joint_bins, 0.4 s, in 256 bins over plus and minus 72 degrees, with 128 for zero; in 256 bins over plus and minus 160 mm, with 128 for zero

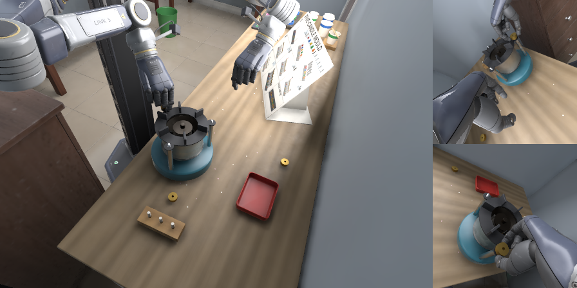R joints 12 90 -98 127 51 -99 114, 343 -16 170, 0 0 -100, 100 0 0, 13, tips 15 26 124, 15 66 126, 7 43 74, -10 40 66, -22 39 60. L joints 79 79 -83 108 108 -75 -48, 386 234 193, 0 0 -100, -26 97 0, 21, tips 15 -22 124, 15 -72 125, 6 -44 74, -10 -40 66, -21 -39 59. Torso joints 586. Base. Camera 847 -221 649, -48 41 -77, 55 83 10

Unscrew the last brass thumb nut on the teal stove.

133 129 126 130 124 138 117 0 129 143 123 130 115 123 128 128 125 128 128 124 129 128 125 128 127 127 128 127 128 128 54 128 128 128 128 128 128 128 128 128 128 128 128 128 128 128 130 128 128 128
